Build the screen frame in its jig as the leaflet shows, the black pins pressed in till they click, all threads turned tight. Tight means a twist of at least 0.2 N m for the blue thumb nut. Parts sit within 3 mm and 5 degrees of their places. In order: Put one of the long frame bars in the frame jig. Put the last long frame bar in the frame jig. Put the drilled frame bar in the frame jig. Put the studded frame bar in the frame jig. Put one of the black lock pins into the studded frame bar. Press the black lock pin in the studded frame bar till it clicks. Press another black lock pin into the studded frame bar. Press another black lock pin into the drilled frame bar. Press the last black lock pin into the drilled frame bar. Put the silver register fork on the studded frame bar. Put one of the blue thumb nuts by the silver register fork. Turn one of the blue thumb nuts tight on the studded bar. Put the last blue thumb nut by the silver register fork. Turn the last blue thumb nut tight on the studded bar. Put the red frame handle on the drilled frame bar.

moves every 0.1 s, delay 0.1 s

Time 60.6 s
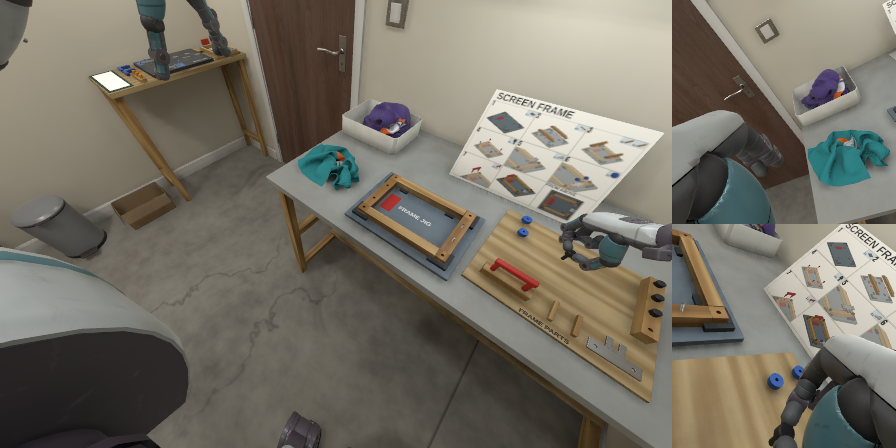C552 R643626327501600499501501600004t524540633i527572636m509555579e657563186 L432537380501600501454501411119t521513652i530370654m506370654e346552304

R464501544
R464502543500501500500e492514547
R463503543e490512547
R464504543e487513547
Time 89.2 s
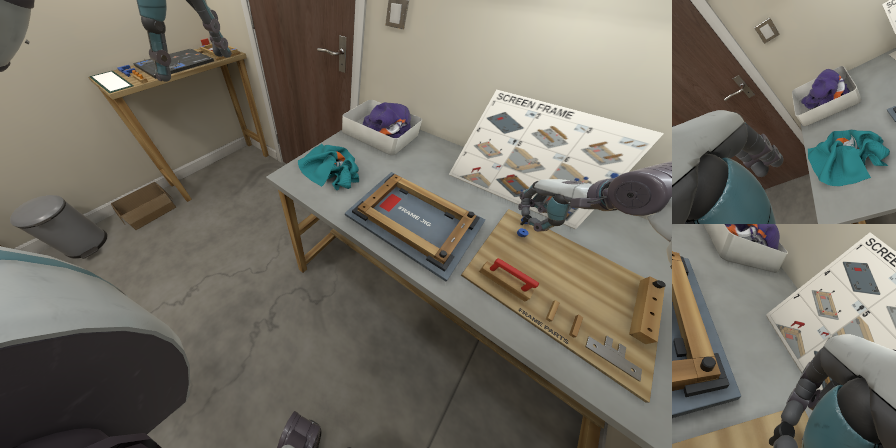C552 R631626354501600499500501600004t524540633i527573635m509556579e653570215 L432538380501600500454501411119t521513652i530370654m506370654e346552304

R458500534e486508540
R458500534e484508540
R457500535e482507540
R457501534e480507540
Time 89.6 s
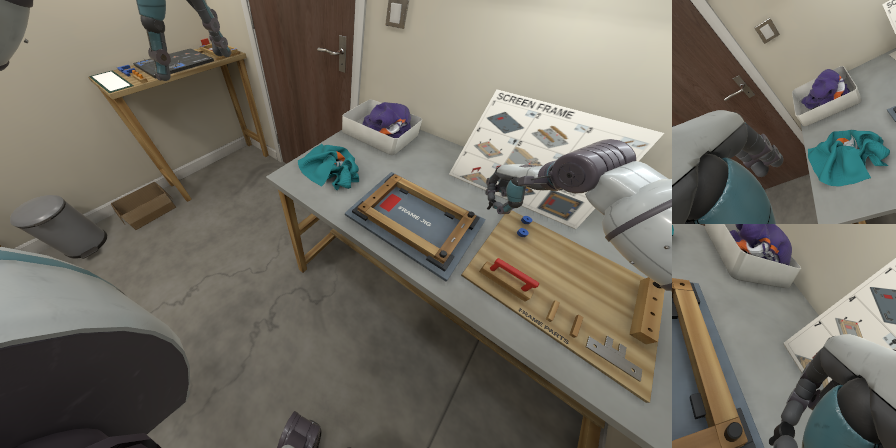C552 R613626369500600499501501600004t524540633i527573635m509556579e647574232 L432538380501600501454501411119t521513652i530370654m506370654e346552304

R457501534501501500500e479506540
R457502534e477505540
R457502534
R457502535
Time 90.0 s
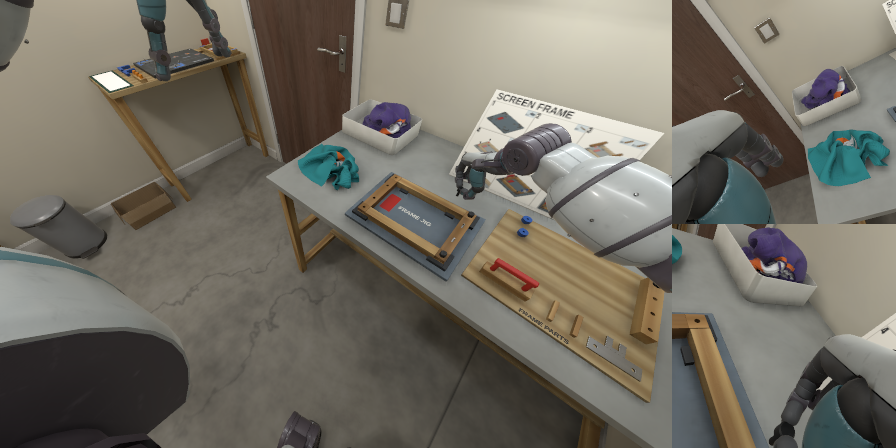C552 R595627384500600499502501600004t524540633i527573635m509556579e638576249 L432538380501600501454501411119t521513652i530370654m506370654e346552304

R457503534
R457504534500501499500e469502538
R458504534e467500538
R457505534e465500536
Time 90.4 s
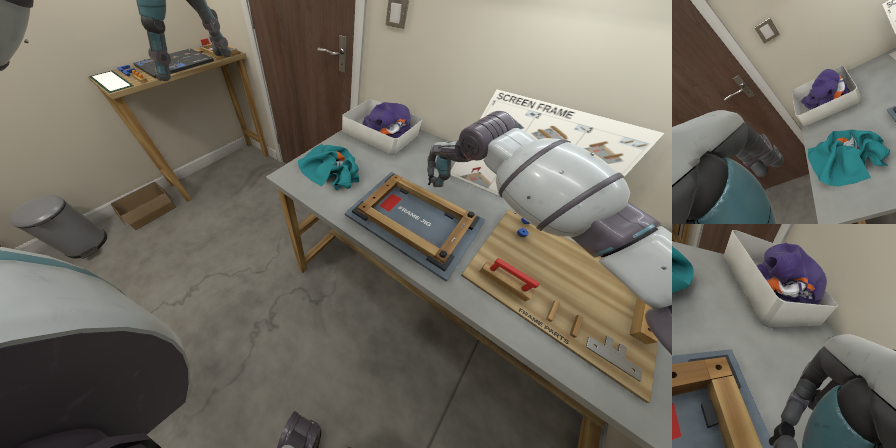C552 R577629398500600499503501600004t524540633i527573635m509556579e625578266 L432538380501600500454501411119t521513652i530370654m506370654e346552304

R459507533501500500500e464501533
R465511528e467503527
R473512521501501500500e473504519
R486509511
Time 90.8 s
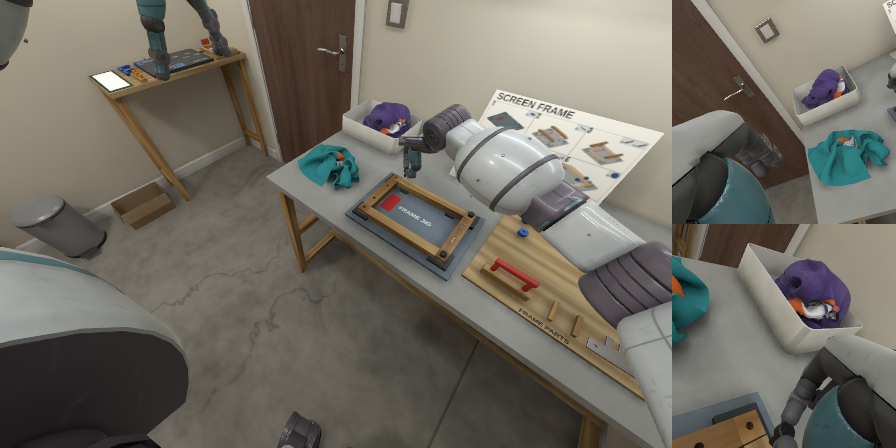C552 R561632411500600499503501600004t524540633i527573635m509556579e610578280 L432538380501600501454501411119t521513652i530370654m506370654e346552304

hold
hold
R500500499
hold
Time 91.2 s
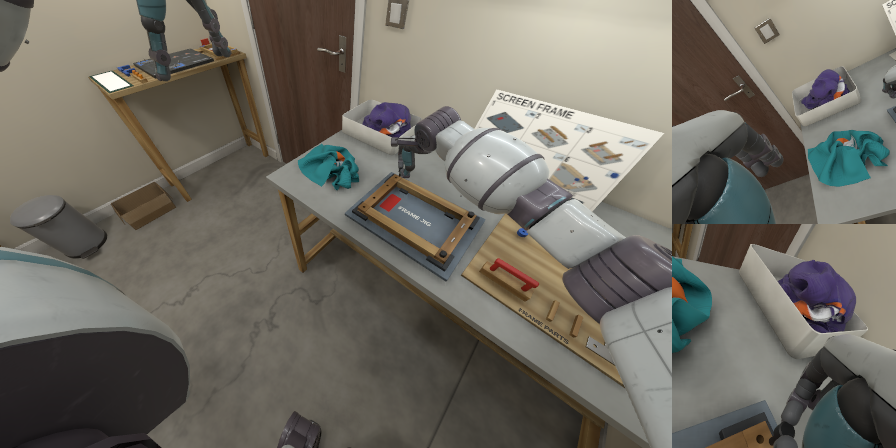C552 R559634413500600499504501600004t524540633i527573635m509556579e606579283 L432538380501600501454501411119t521513652i530370654m506370654e346552304

hold
hold
R500500501
hold
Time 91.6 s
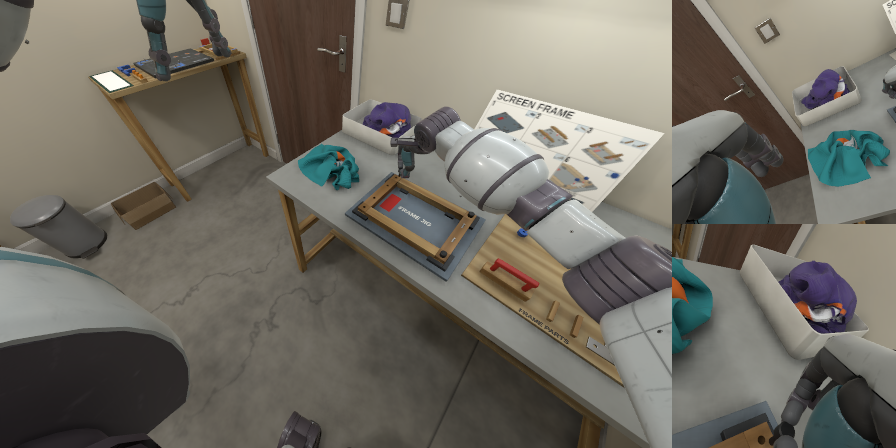C552 R558634413500600500503500600004t524540633i527573635m509556579e606579283 L432538380501600501454501411119t521513652i530370654m506370654e346552304

hold
hold
R494503499
R490505498
R492506499501499500500
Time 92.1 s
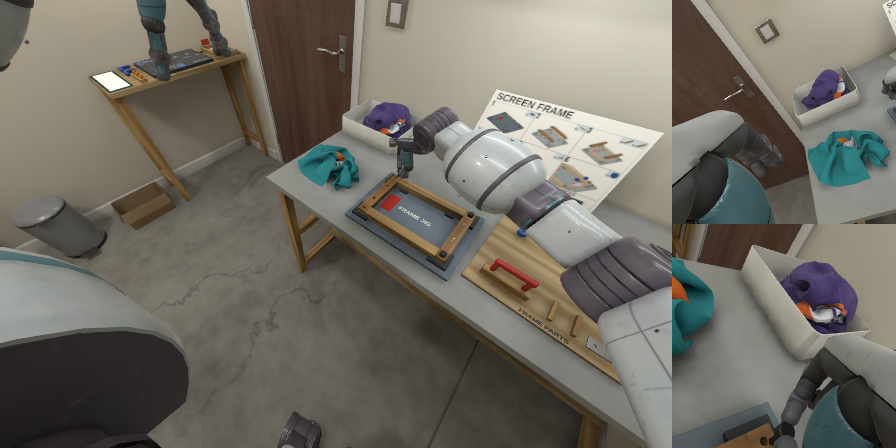C552 R557635413500600500503500600004t524540633i527573635m509556579e605579283 L432538380501600501454501411119t521513652i530370654m506370654e346552304

R499504501
R501505500500500500500
R500506500
R500506500
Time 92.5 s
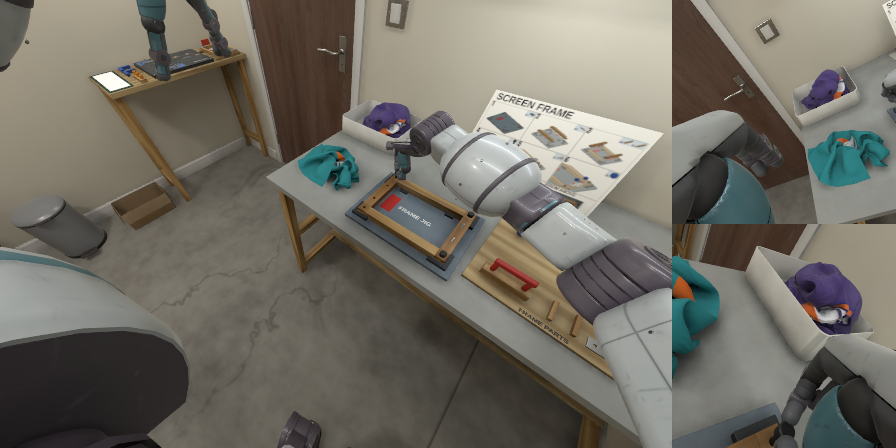C552 R556636413500600500503500600004t524540633i527573635m509556579e604580283 L432538380501600501454501411119t521513652i530370654m506370654e346552304

hold
hold
hold
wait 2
R501499500
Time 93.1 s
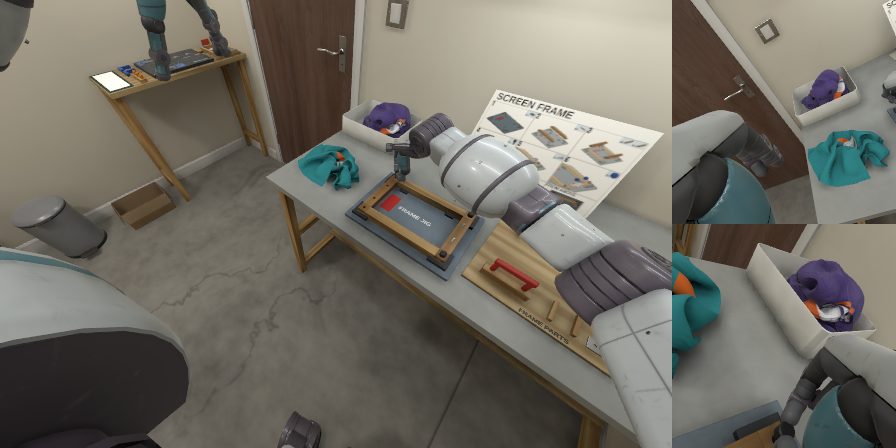C552 R556637413501600500503500600004t524540633i527573635m509556579e604581283 L432538380501600501454501411119t521513652i530370654m506370654e346552304

hold
hold
hold
hold
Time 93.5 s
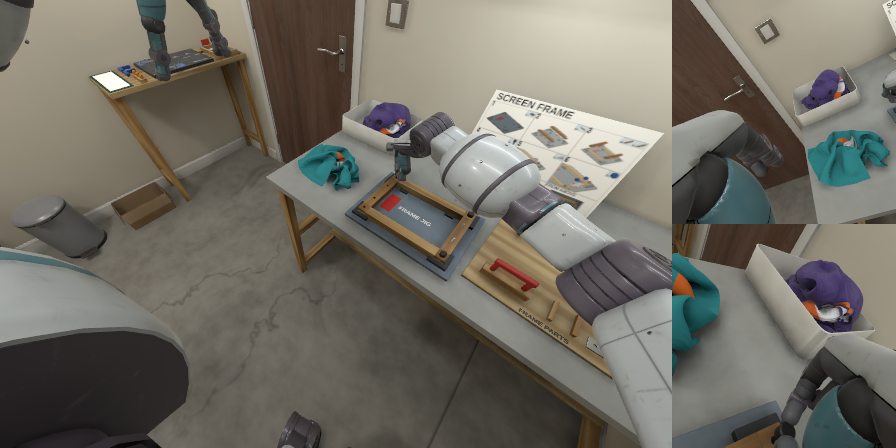C552 R556637413500600500503500600004t524540633i527573635m509556579e604581283 L432538380501600501454501411119t521513652i530370654m506370654e346552304

R500504500t501511495i502488493m500500501
R500506500t503520490i504481488m500500502
R500507500t503525487i505477484m500500501
R500508500t504524488m500500499
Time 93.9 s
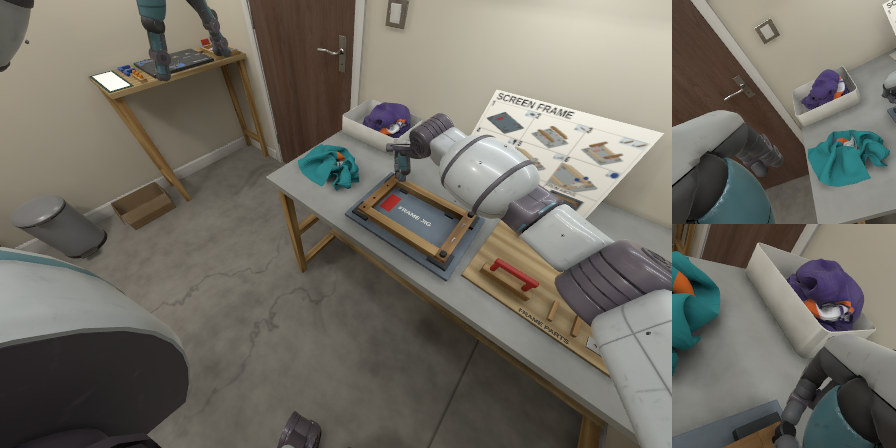C552 R556638413500600500503500600003t524541632i527573635m509556580e604581283 L432538380501600501454501411119t521513652i530370654m506370654e346552304

R500509500t504524488i505476485
R500511500
R500509500t504524488
R500512500
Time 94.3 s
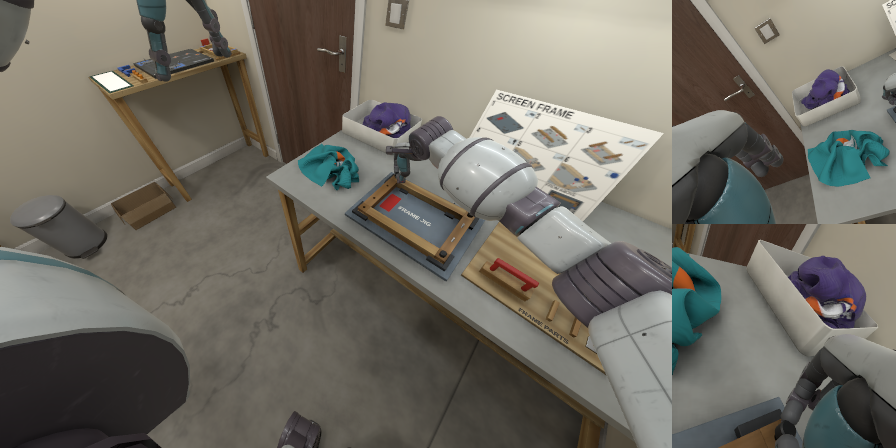C552 R556639413500600500503500600003t523541632i527573635m509556579e604582283 L432538380501600501454501411119t521513652i530370654m506370654e346553304

R500514500
R500515500
R500515500
hold
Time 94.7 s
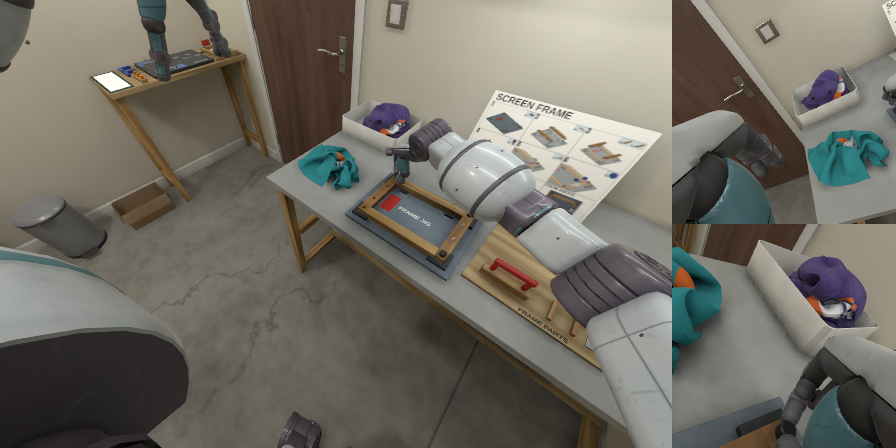C552 R556640414500600501503499600003t523541632i527573635m509556579e604583283 L432538381501600501454501411119t521513652i530370654m506370654e346553305

hold
hold
R500505500t503519491i504481490
R500501500t501507497i501493497
R500500500t500499500i501500500
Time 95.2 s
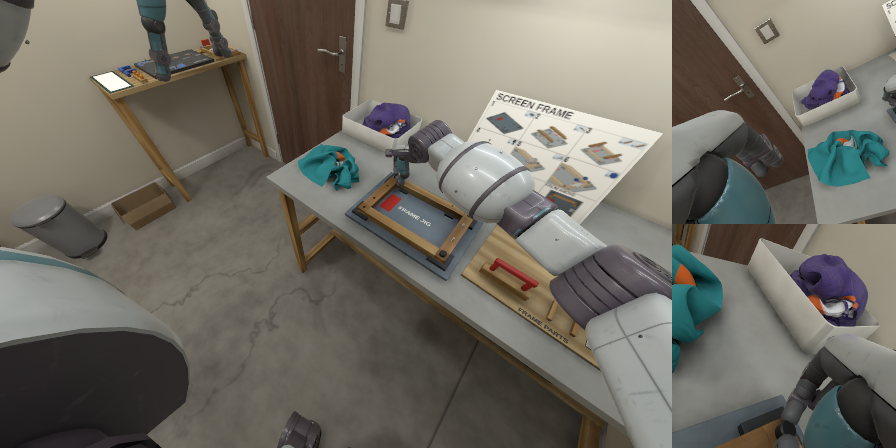C552 R556641413500600501503499600003t523541632i527573635m509556579e603583283 L432538380501600501454501411119t521513652i530370654m506370654e346553305

Ri500501500
Rt500499500
Rt500499500i499501500
Rt500497500i499503500
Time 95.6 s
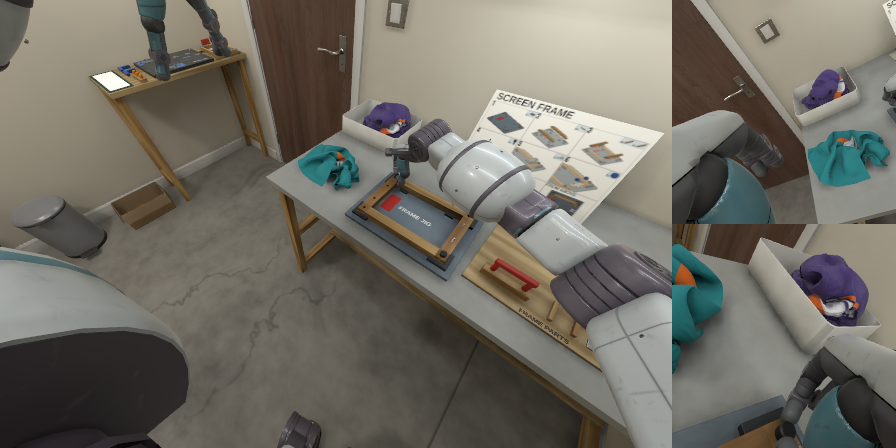C552 R556641413500600500503500600005t523539633i527574635m509556579e603583283 L432538380501600501454501411119t521513652i530370654m506370654e346552304

R500499500t501495500i499507500m500499504
R500492500t501495501i499508500m500499508e503493501
R503483499t501499501i500504500m500498509e507489501
R515480491500501500500t501498501i500503500m500500508
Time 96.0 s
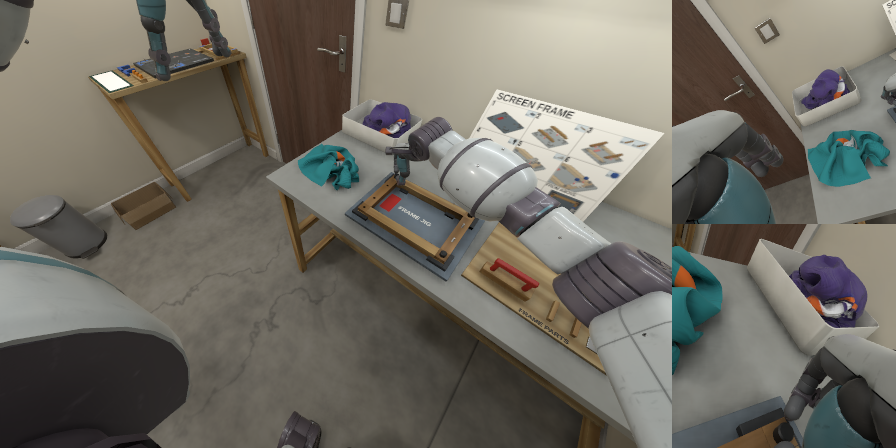C552 R556639413501600500503500600013t524534633i526581635m509554585e604582283 L432538380501600501454501411119t521513652i530370654m506370654e346552304

R528483481t500499500m500500506
R539487473500502500500t500499500
R544491470e537497468
R546494469499502501500m500500501e536496466
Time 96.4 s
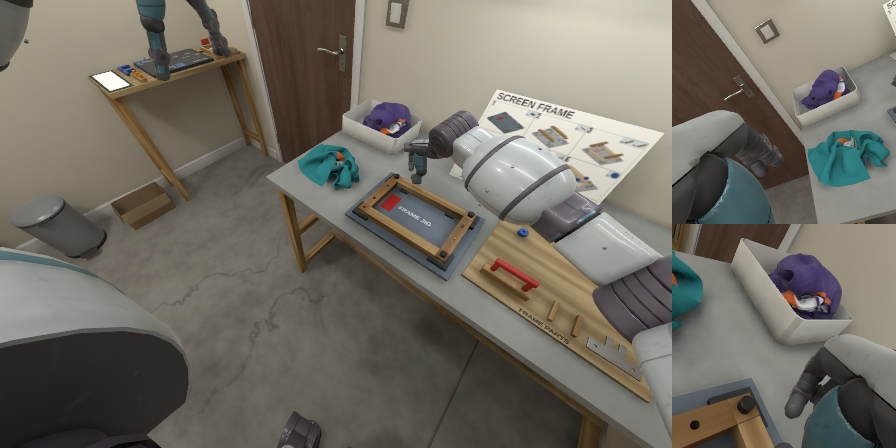C552 R568632404501600501505499600015t524534633i526583635m509554592e614580276 L432537380501600501454501411119t521513652i530370654m506370654e346552304

R547495469499502501500e534496465
R546497468499502500500e531497464
R546498468499502500500e529496464
R546498469499502500500e527495464
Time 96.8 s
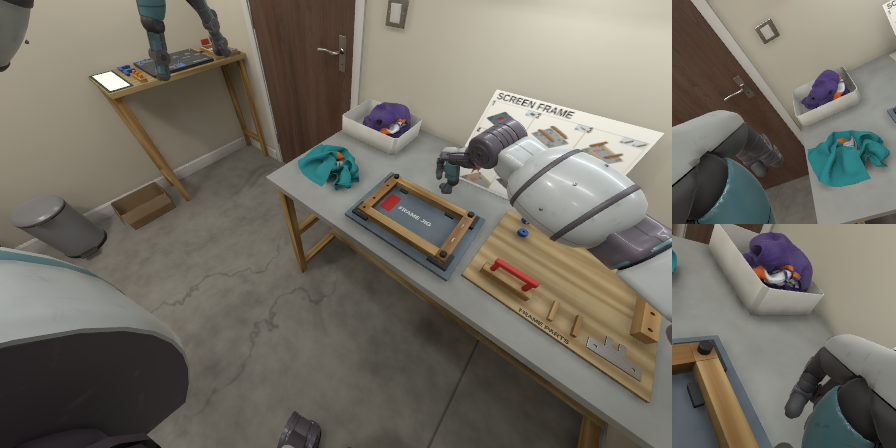C552 R588630391501600500508499600015t524534633i526583635m509554593e629579261 L432538380501600501454501411119t521513652i530370654m506370654e346553304

R547498469499502500500e526495463
R546498469e524495462
R546498469500502500500e522494462
R546499469500502500500e520493462
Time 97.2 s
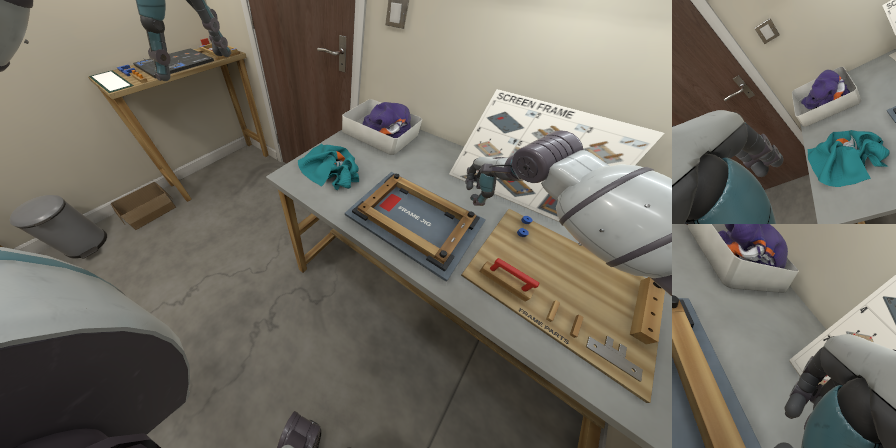C552 R607629377501600500510500599015t524534633i526583635m509554593e640576245 L432537380501600501454501411119t521513652i530370654m506370654e346553304

R546500468499502501500e518493463
R546500469499502501500e516493463
R546500469499502500500e514493465
R546500469500502500500e513492464
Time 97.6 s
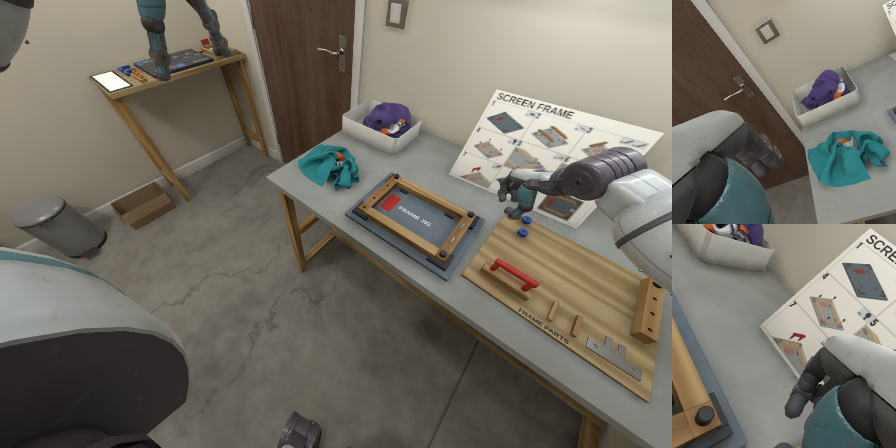C552 R627629364500600500513500599015t524534633i526583635m509554593e648574229 L432538380501600501454501411119t521513652i530370654m506370654e346553304

R546501469500502500500e512491465
R546501468499502500500e510491466
R546501469499502500500e509491467
R546501469500502500500e507492468
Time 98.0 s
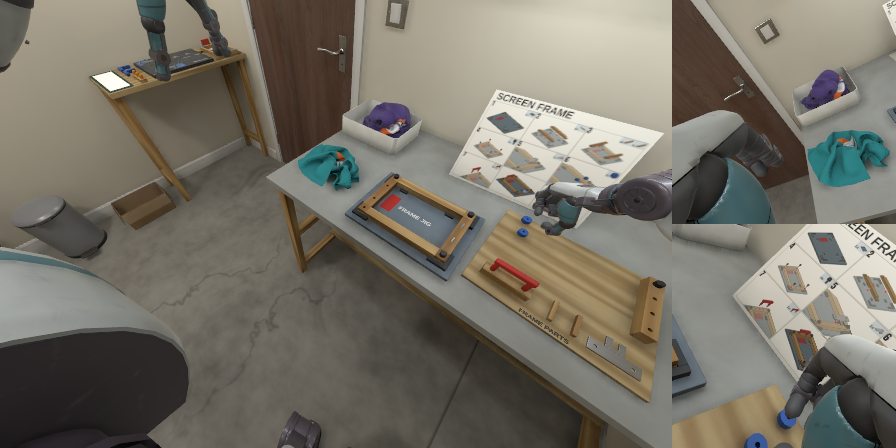C552 R646629351501600499516500599015t524534633i526583635m509554593e653570214 L432538380501600501454501411119t521513652i530370654m506370654e346553304

R546502469500502500500e506491469
R546501469500502500500e505490471
R546503468500502500500e504492472
R545503468500502500500e503493474
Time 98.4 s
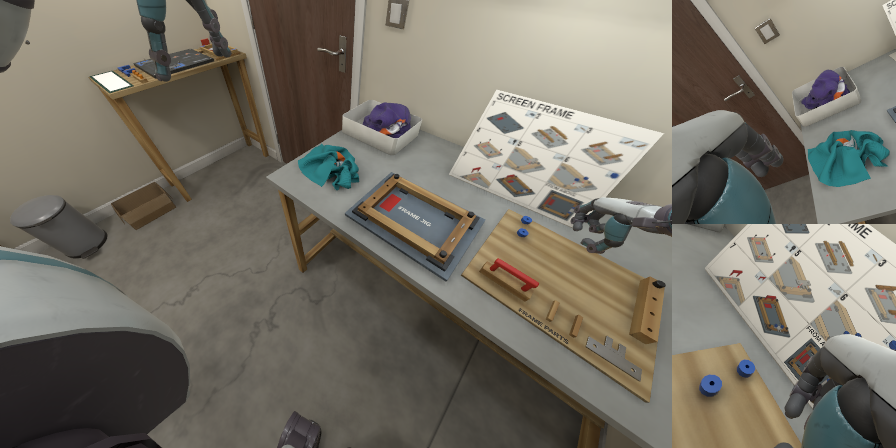C552 R666629338501600500519500598015t524534633i526583635m509554593e656566201 L432538380501600501454501411119t521513652i530370654m506370654e346553304

R546503469499502500500e502492477
R546503469499502500500e502493480
R546505469500502500500e501494481
R545507469500502500500e500497482
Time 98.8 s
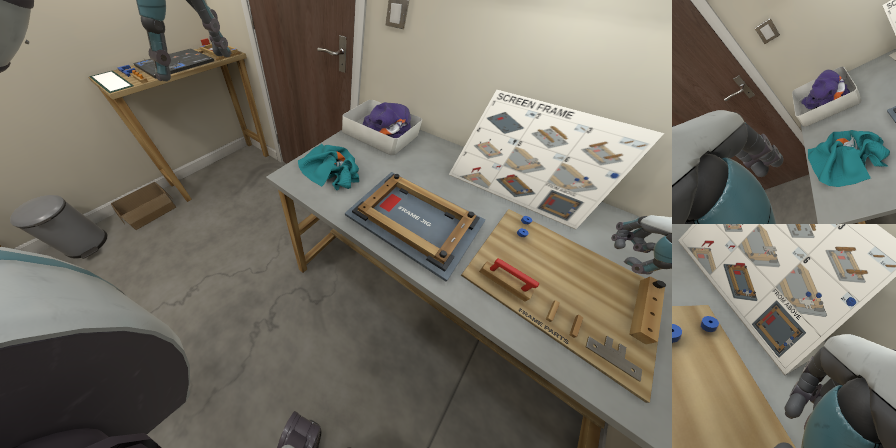C552 R686630324501600499522501598015t524534633i526583635m509554593e657563190 L432538380501600501454501411119t521513652i530370654m506370654e346552304

R544507470500502500500e500496486
R537512474500502500500
R530511481
R516509489
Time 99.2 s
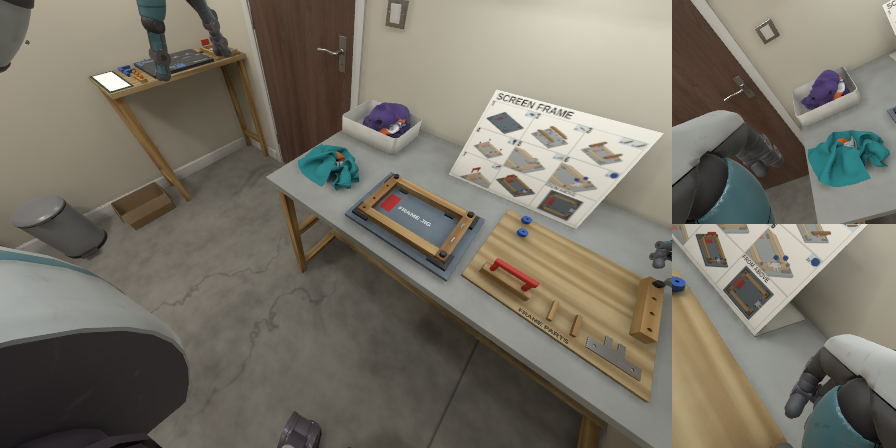C552 R703634312500600499524501597015t524534633i526583635m509554593e657562184 L432538380501600501454501411119t521513652i530370654m506370654e346553304

R505503497
hold
hold
R500506500500501499500
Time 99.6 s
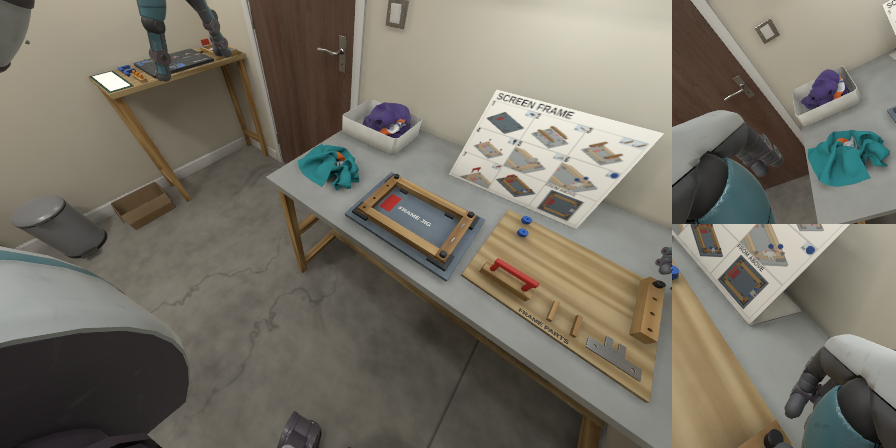C552 R706636311500600499524501597015t524534633i526583635m509554593e657563183 L432538380501600501454501411119t521513652i530370654m506370654e346553304

R500512500
R499514500
R500511500t500502500i500498500
R500506500t500505500i500495500
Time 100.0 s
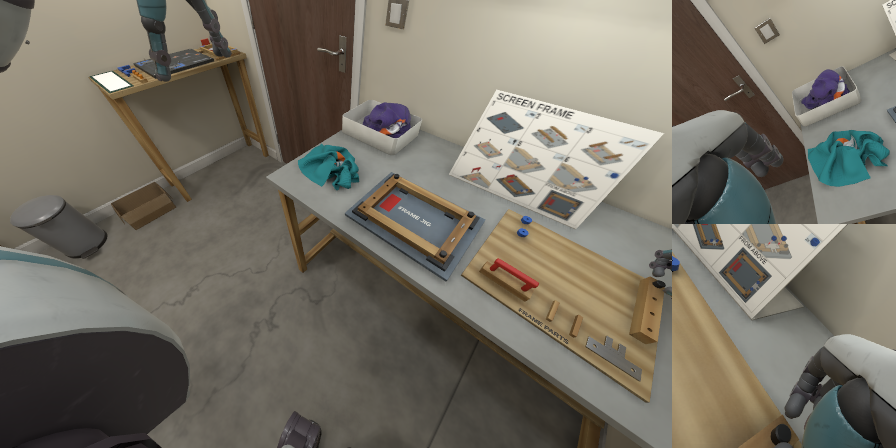C552 R705640311501600499525500597015t524534633i526583635m509554593e656564184 L432538380501600501454501411119t521513652i530370654m506370654e346553304

R500502501
Ri500495500
Ri501495500
R500500500t500501500i501495500
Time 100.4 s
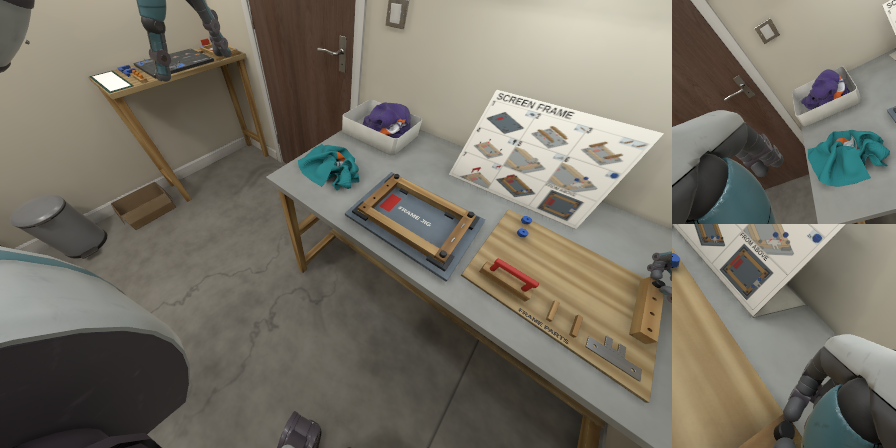C552 R706641311501600499525500597007t524538633i526577635m509554593e656565184 L432538380501600501454501411119t521513652i530370654m506370654e346553304

Rt500502500i501495500
Rt500499500i500499500
Rt500501499i500499499m500500499
Rt500504498i500497498m500500496
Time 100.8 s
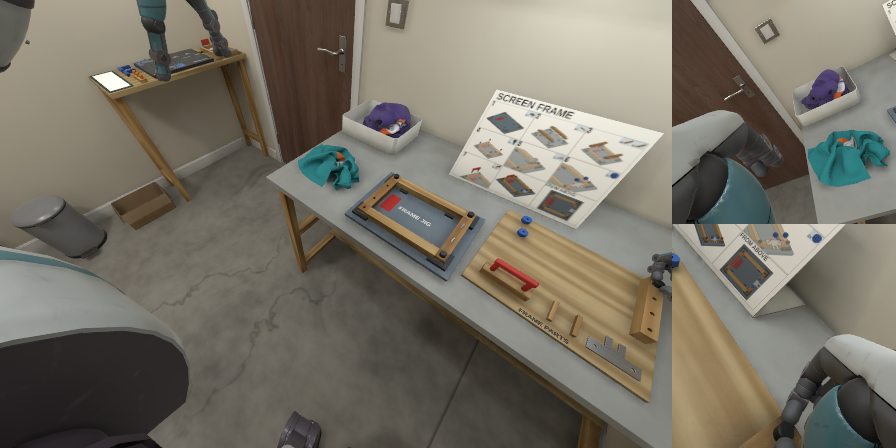C552 R705641311501600499525500597006t524538634i527574636m509554593e656565184 L432538380501600501454501411119t521513652i530370654m506370654e346553304

R500500500t501506497i501495497
R500496500m500500496
R500492500t501506498i501494498m500500496
R500489500m500500496
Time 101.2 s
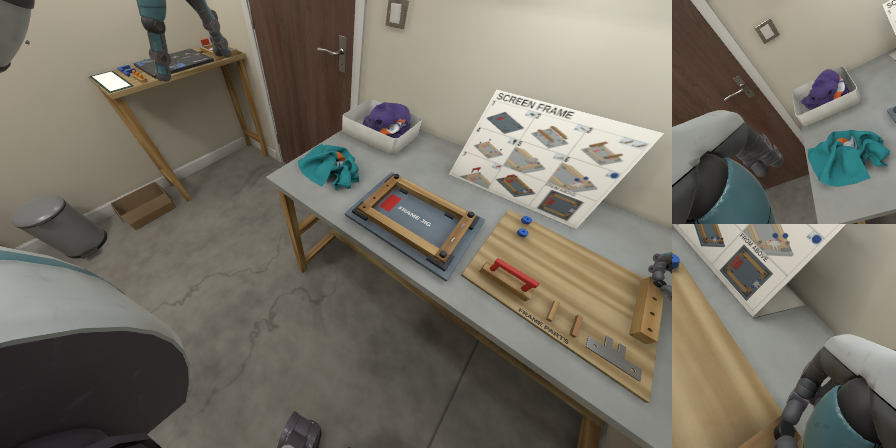C552 R705640311501600499525500597004t524540632i527573634m509554588e656565184 L432538380501600501454501411119t521513652i530370654m506370654e346553304

R500489500m500500496
R500488499m500500496
R500488499m500500496
R500492500
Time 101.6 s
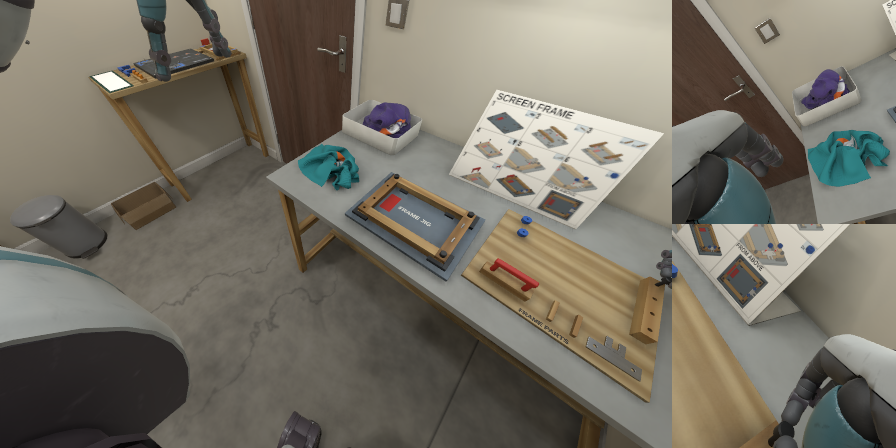C552 R705636311501600499525500597003t524540633i527573635m509554584e657563183 L432538380501600501454501411119t521513652i530370654m506370654e346553304

Rm500501497
hold
hold
R487493505
R472487510500499500500e502493499
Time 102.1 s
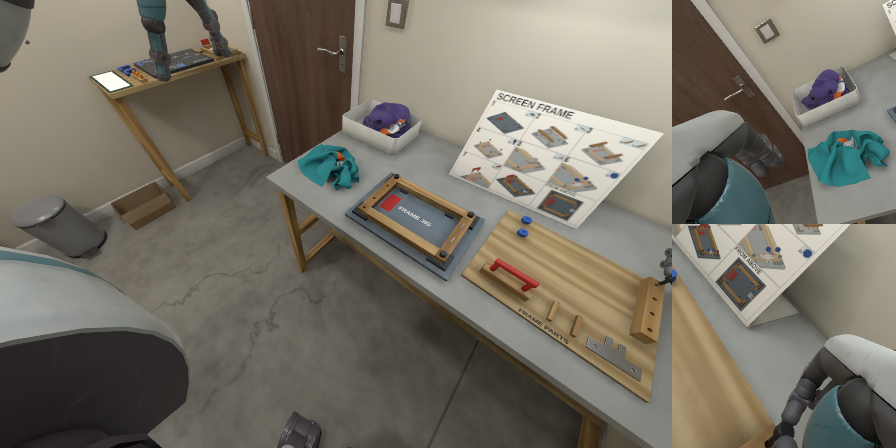C552 R705634311501600499525500597004t524540633i527573635m509555579e657562183 L432538380501600501454501411119t521513652i530370654m506370654e346553304

R459487515500498500500e501494498
R452491518500498500500e501498502
R448494520500498500500e500501505
R448495520500498501500e500502508
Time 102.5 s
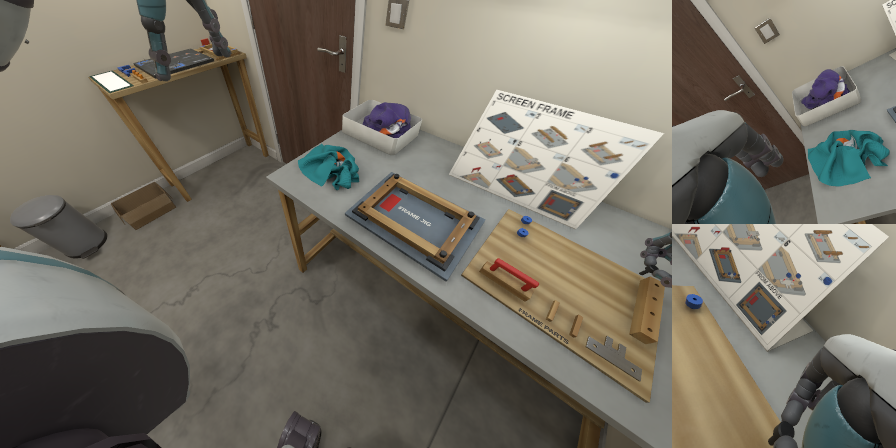C552 R690629316502600500523500597004t524540633i527573635m509555579e657560183 L432538380501600501454501411119t521513652i530370654m506370654e346552304

R449496519500498501500
R449498519
R449496519500498500500
R448497519
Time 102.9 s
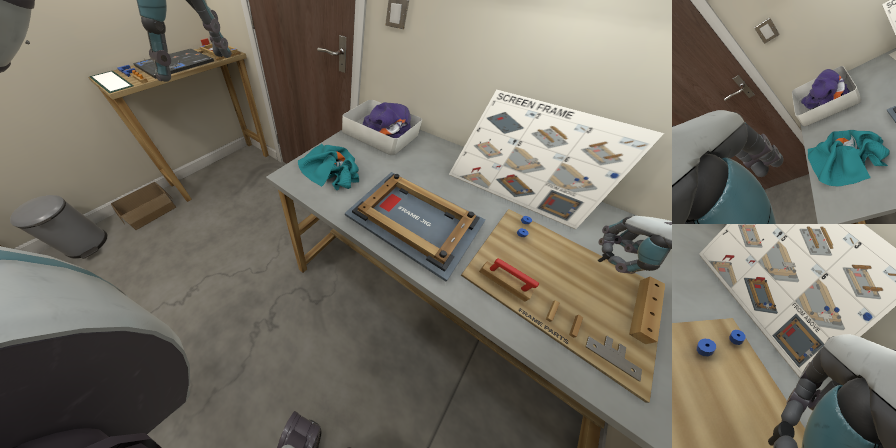C552 R668628325501600500521500598004t524540633i527573635m509555579e657562186 L432538380501600500454501411119t521513652i530370654m506370654e346552304

R448498520500498501500e499507520
R448498520500497501500e498507523
R448498519e497509524
R448499519500498500500e496511526
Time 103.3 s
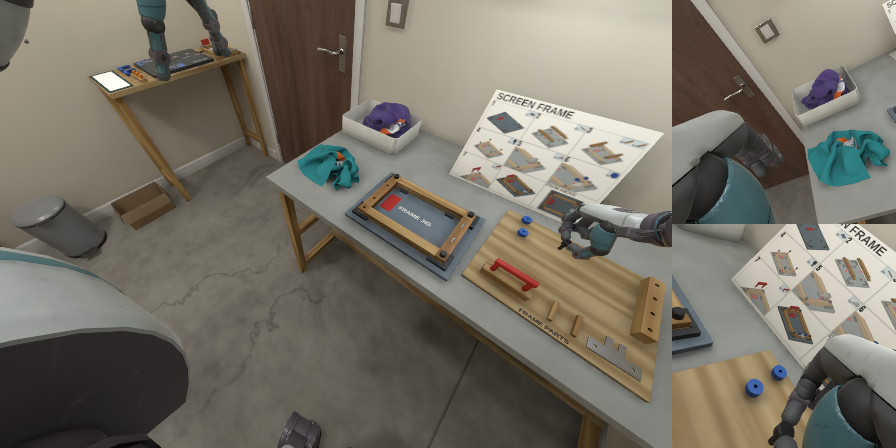C552 R649627332501600500519500598004t524540633i527573635m509555579e656565194 L432538380501600501454501411119t521513652i530370654m506370654e346552304

R448501519500498500500e495512529
R449499520500498500500e494511530
R449499520500498500500e492512532
R449499519500498500500e491512533
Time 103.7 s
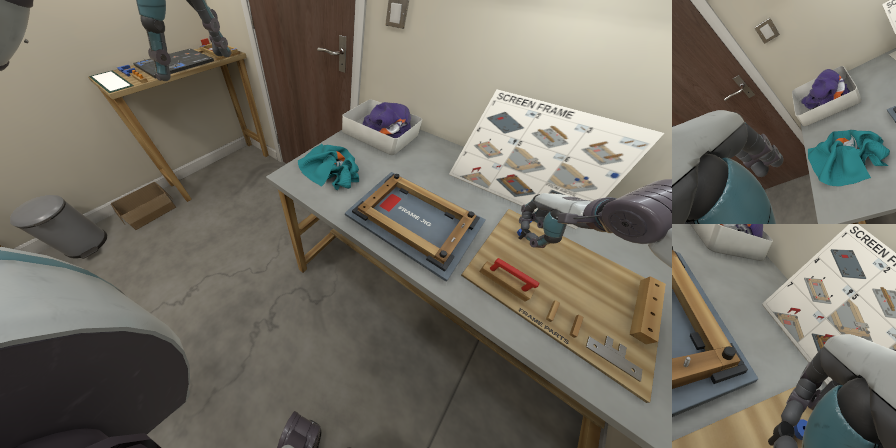C552 R624626341501600500515500599004t524540633i527573635m509555579e654570206 L432538380501600501454501411119t521513652i530370654m506370654e346552304

R447501519500498500500e489513535
R448500519500498500500e488512536
R448500519500498500500e486512537
R448501519500498500500e484512538
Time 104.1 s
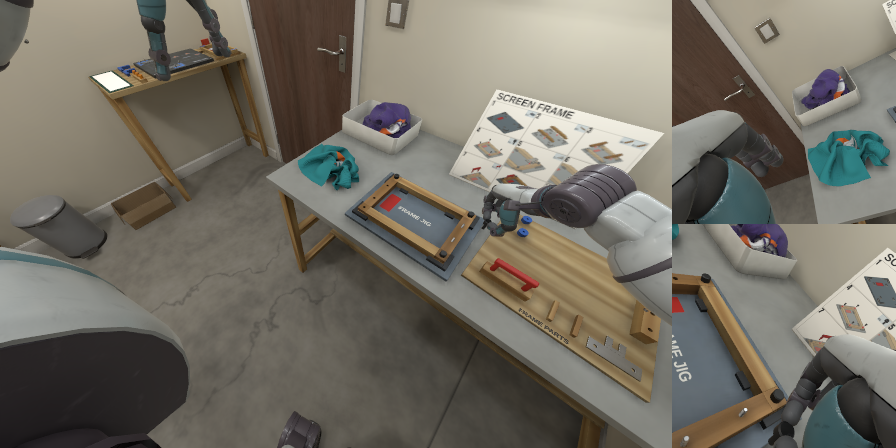C552 R602626349501600500513500599004t524540633i527573635m509555579e650575221 L432538380501600501454501411119t521513652i530370654m506370654e346552304

R448501520500498500500e482512538
R449501520500498500500e480511538
R448502519500498500500e478511538
R448502519500498500500e476510538
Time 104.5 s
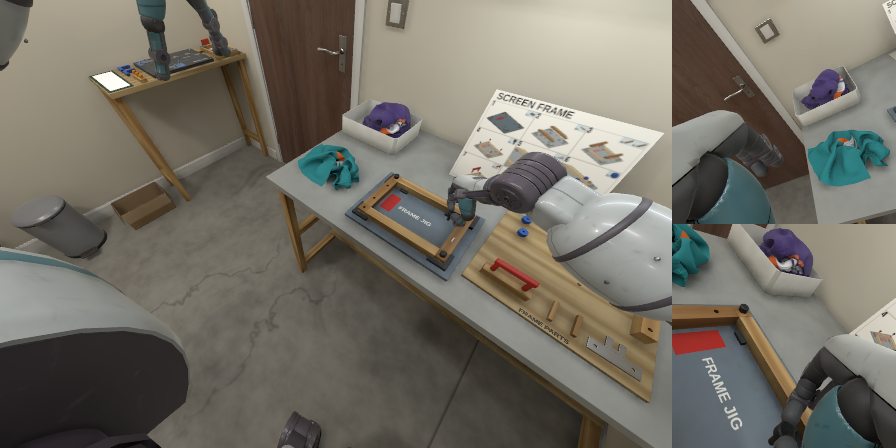C552 R580627358501600499510500600004t524540633i527573635m509555579e642580237 L432538380501600501454501411119t521513652i530370654m506370654e346552304

R449503519500498500500e474510538
R449502520501498500500e473509537
R448504519501498500500e471509537
R448504519500498500500e469508536
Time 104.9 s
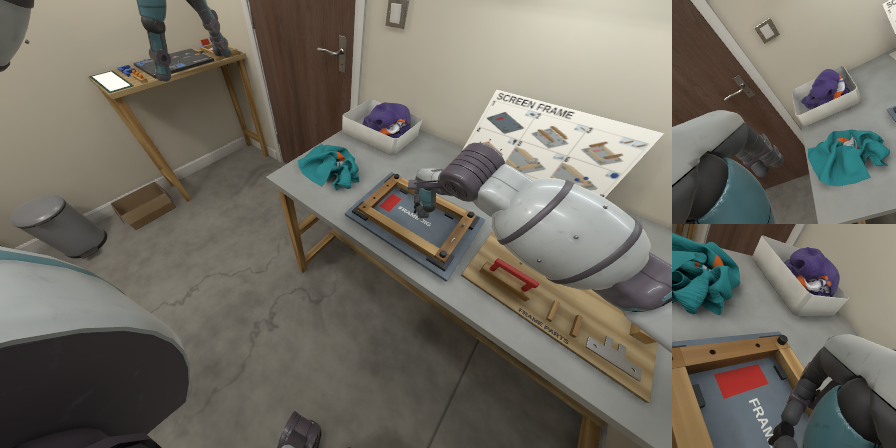C552 R558628366501600499507500600004t524540633i527573635m509555579e631585253 L432538380501600500454501411119t521513652i530370654m506370654e346552304

R448506519500498500500e467508534
R450507519501498500500e466507531
R458510516e470508525
R468512512500499500500e476508518
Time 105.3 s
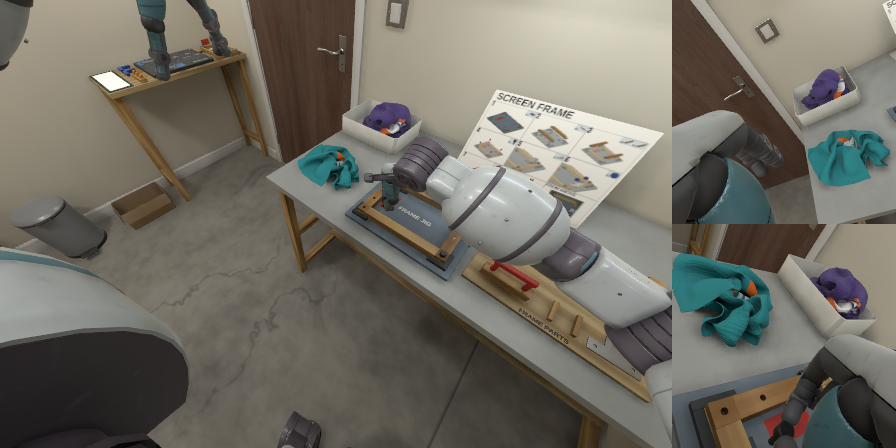C552 R536630374501600500504500600004t524540633i527573635m509555579e617588268 L432538380501600501454501411119t521513652i530370654m506370654e346552304

R482509505e487506509
R494502502e496502502
Re501500499
hold
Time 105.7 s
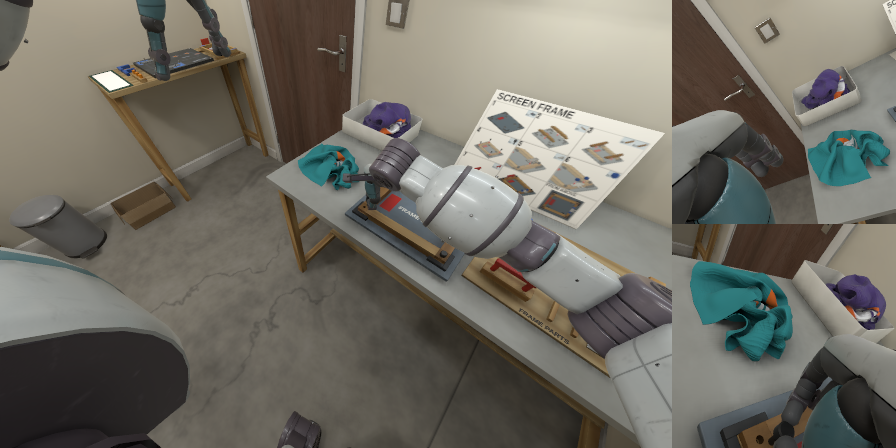C552 R527633377501600499503501600004t524540633i527573635m509555579e610590273 L432538380501600500454501411119t521513652i530370654m506370654e346552304

R499501500
R495503499501500501500
R491505499
R493505499
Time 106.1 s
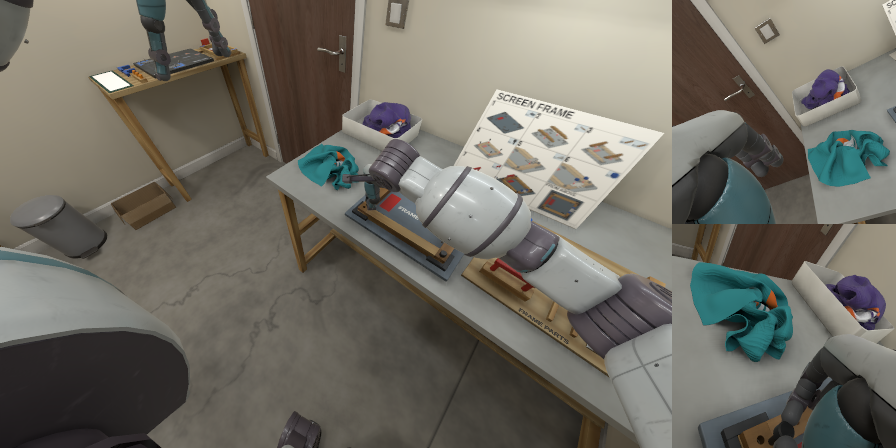C552 R526634377501600500503500600004t524540633i527573635m509555579e610590273 L432538380501600501454501411119t521513652i530370654m506370654e346552304

R498504501
R500504501
R500505500
hold
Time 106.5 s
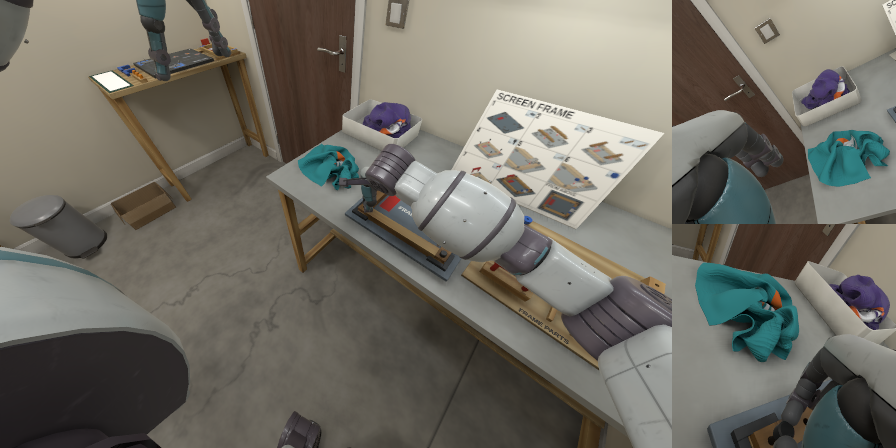C552 R525636377500600500503500600004t524540633i527573635m509555579e609592273 L432538380501600501454501411119t521513652i530370654m506370654e346552304

hold
hold
R500503500t501508497i501492496
R500506500t502516493i503485492m500500502
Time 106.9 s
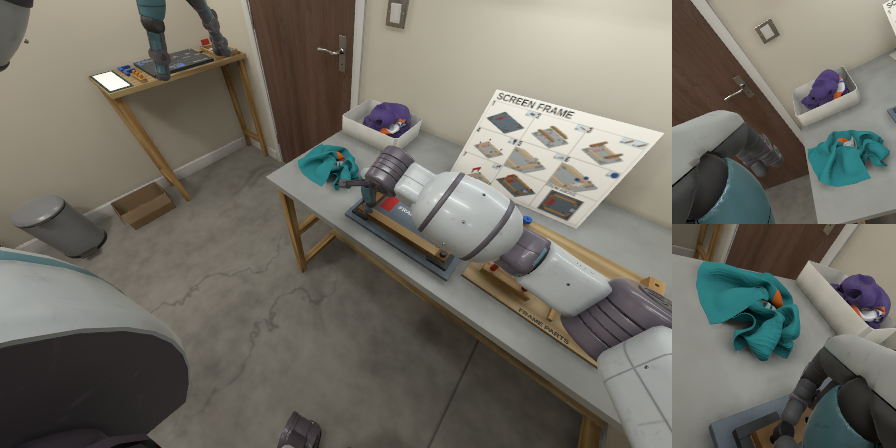C552 R525637377500600500503500600004t524540633i527572635m509555579e609592273 L432538380501600501454501411119t521513652i530370654m506370654e346552304

R500507500t504524487i505478486m500500501
R500508499t504525488i505477486
R500510499500500500500t504525488m500501499
R500512499
